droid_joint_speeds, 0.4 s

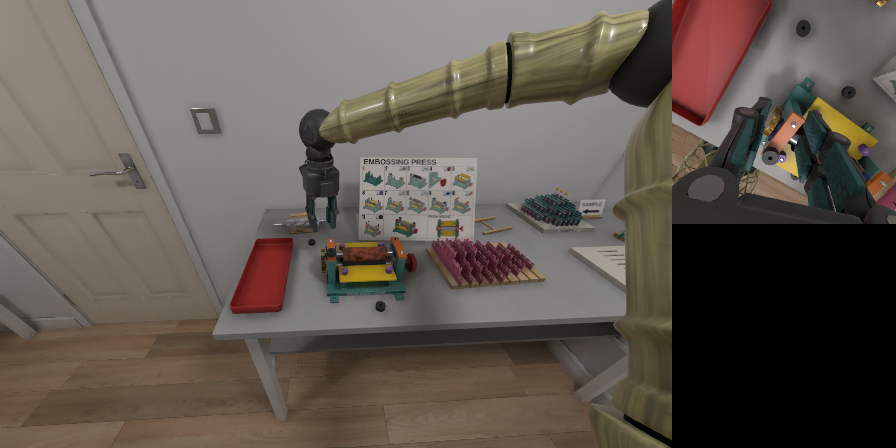R joints 137 22 57 105 131 71 44, 660 14 180, 0 1 -100, 32 -95 -1, 38. Torso joints 463. Base. Camera 139 -4 511, 83 -3 -55, -4 -100 0

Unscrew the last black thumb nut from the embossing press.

[0.33, -0.02, -0.32, 0.41, 0.18, -0.36, 1.47, 0.66, 0.000, 0.000, 0.000, 0.000]
